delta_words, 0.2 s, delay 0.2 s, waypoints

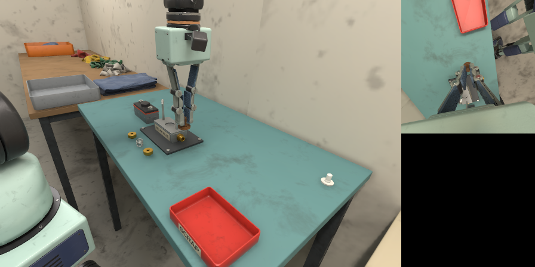R -32 199 460, 0 100 1, -79 1 -61, 11. Base. Camera 1220, 1 47 88, 100 -3 0

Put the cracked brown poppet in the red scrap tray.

R right 17 down 2 near 52 tipnear 1 close 2 B500500500
